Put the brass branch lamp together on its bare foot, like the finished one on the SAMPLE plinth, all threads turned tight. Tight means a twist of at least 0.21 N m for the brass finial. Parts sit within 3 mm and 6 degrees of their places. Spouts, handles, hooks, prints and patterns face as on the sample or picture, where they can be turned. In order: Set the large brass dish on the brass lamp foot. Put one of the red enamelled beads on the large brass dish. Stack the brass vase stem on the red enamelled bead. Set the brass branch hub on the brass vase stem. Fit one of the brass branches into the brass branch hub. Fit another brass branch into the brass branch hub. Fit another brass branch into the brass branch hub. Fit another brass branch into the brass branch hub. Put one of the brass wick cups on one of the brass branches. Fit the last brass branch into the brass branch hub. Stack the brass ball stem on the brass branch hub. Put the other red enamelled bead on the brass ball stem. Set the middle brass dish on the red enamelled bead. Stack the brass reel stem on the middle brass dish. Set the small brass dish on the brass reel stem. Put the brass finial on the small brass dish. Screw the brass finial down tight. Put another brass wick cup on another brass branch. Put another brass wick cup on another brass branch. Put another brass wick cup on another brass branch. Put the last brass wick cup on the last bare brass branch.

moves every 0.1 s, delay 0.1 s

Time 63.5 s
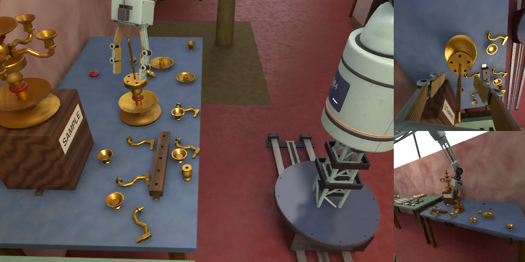C542 R439639489488594468592498460089e522468504

R493511456518485496468
R496522450517486498470
R498536452513487499500
R501547460508489500500
R502552472502492502500
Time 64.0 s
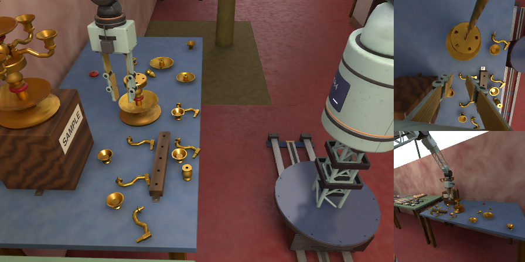C542 R437651465500600493599499486044e514474475

R503550482498494502500
R503540492496496502500
R502530495496497502500
R501518498
R500511500
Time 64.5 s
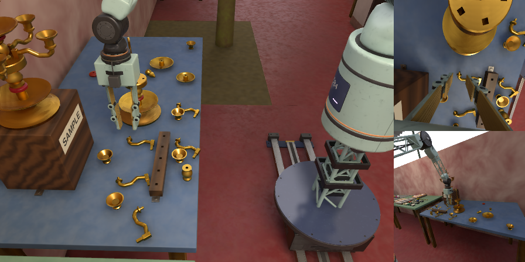C542 R438673458499600491600501495044e505490468

R500505500
hold
hold
hold
R501505500
R501511499
